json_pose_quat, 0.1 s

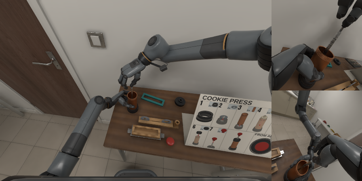R 507 33 239, -4 16 -99, -36 92 16, 12, tips 17 34 123, 25 63 125, 6 63 125, -13 40 66. L 516 13 81, -16 -89 -42, -98 18 -1, 45, tips 17 -11 123, 26 -71 124, 6 -75 124, -14 -43 56. Base. Head 0 53. Camera 123 0 699, 61 0 -79, 0 -100 0
{"right": {"position": [0.507, 0.033, 0.239], "rotation": [0.004, 0.186, -0.979, -0.082], "gripper": 0.012, "thumb": [0.017, 0.034, 0.123], "index": [0.025, 0.063, 0.125], "middle": [0.006, 0.063, 0.125], "ring": [-0.013, 0.040, 0.066]}, "left": {"position": [0.516, 0.013, 0.081], "rotation": [0.409, 0.540, -0.648, 0.347], "gripper": 0.045, "thumb": [0.017, -0.011, 0.123], "index": [0.026, -0.071, 0.124], "middle": [0.006, -0.075, 0.124], "ring": [-0.014, -0.043, 0.056]}, "base": [0.000, 0.000, 0.000], "head": [0.001, 0.919]}

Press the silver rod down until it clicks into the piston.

{"right": {"position": [0.506, 0.032, 0.232], "rotation": [0.007, 0.187, -0.979, -0.082], "gripper": 0.025, "thumb": [0.016, 0.021, 0.126]}, "left": {"rotation": [0.411, 0.540, -0.648, 0.346], "gripper": 0.030, "thumb": [0.017, -0.022, 0.122], "index": [0.026, -0.066, 0.124], "middle": [0.005, -0.068, 0.123], "ring": [-0.013, -0.043, 0.056]}}
